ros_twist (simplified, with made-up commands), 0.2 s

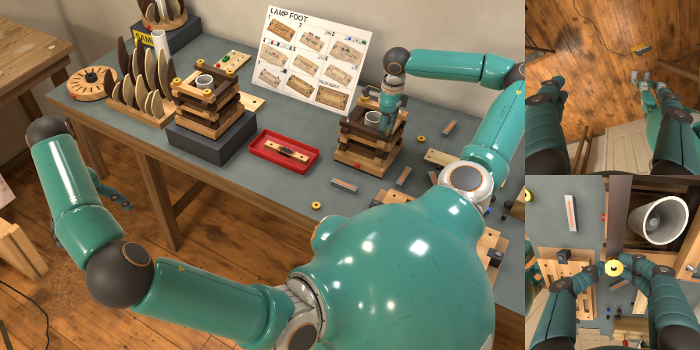R 399 -373 182, -1 0 -100, 51 -86 0, 16, tips 0 -17 145, 12 16 146, -12 16 146. L 401 457 358, 0 -1 -100, 0 -100 1, 126, tips 0 75 145, 12 -74 147, -12 -74 147. Base. Camera -316 449 1112, 60 -34 -73, -53 -84 -5

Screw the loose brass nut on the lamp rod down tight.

right_twist: {linear: {x: 0.001, y: -0.001, z: 0.002}, angular: {x: -0.03, y: 0.02, z: -2.13}}
right_gripper: {position: 0.001}
right_thumb: {thumb_x: 0.000, thumb_y: 0.000, thumb_z: 0.000}
right_index: {index_x: 0.000, index_y: 0.000, index_z: 0.000}
right_middle: {middle_x: 0.000, middle_y: 0.000, middle_z: 0.000}
left_twist: {linear: {x: 0.000, y: 0.000, z: 0.000}, angular: {x: 0.00, y: 0.00, z: 0.00}}
left_gripper: {position: 0.126}
left_thumb: {thumb_x: 0.000, thumb_y: 0.000, thumb_z: 0.000}
left_index: {index_x: 0.000, index_y: 0.000, index_z: 0.000}
left_middle: {middle_x: 0.000, middle_y: 0.000, middle_z: 0.000}
cmd_vel: {linear: {x: 0.000, y: 0.000}, angular: {z: 0.00}}
